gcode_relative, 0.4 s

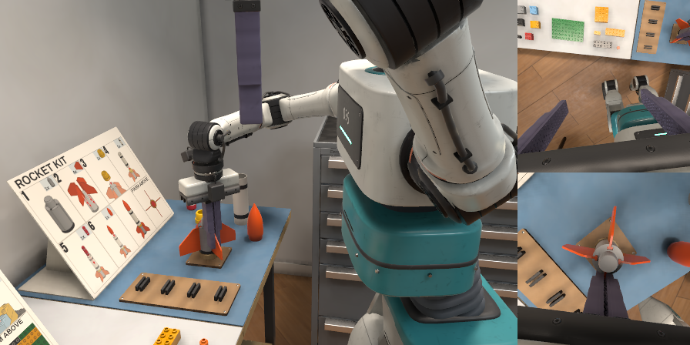R 408 -212 60, 0 0 -100, -86 -50 0, 2. L 301 168 472, 0 0 -100, 0 -100 0, 128. Base. Camera 292 736 590, 0 -93 -35, -100 1 -3

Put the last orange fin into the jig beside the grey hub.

T1 G91 G1 X-0.1 Y0.1 Z-1.0 A0.2 B0.0 C0.2 S22.1
